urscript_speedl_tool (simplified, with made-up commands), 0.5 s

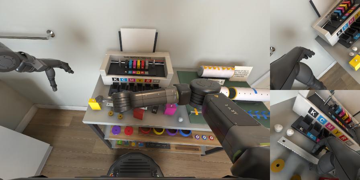R -49 538 322, 1 100 0, 12 0 99, 31, tips 15 24 124, 23 70 125, 6 70 125, -10 40 66, -21 39 60. L -339 370 358, 0 100 0, -25 0 -97, 96, tips 15 12 123, 21 -106 124, 4 -106 125, -13 -107 122, -28 -104 102. Base. Head 0 50. Camera 563, 0 78 62, 100 0 0

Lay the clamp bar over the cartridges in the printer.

right: speedl(in_tool([0.000, 0.000, 0.016, 0.00, 0.00, 0.00]), a=5)
right: rq_move(185)
right: set_thumb([-0.002, 0.011, -0.001])
right: set_index([0.000, -0.008, 0.000])
right: set_middle([0.000, -0.011, 0.000])
right: set_ring([0.000, 0.000, 0.000])
right: set_little([0.000, 0.000, 0.000])
left: speedl(in_tool([0.000, 0.000, 0.000, 0.00, 0.00, 0.00]), a=5)
left: rq_move(0)
left: set_thumb([0.000, 0.000, 0.000])
left: set_index([0.000, 0.000, 0.000])
left: set_middle([0.000, 0.000, 0.000])
left: set_ring([0.000, 0.000, 0.000])
left: set_little([0.000, 0.000, 0.000])
set_base([0.000, 0.000, 0.000])
set_head([0.00, 0.00])
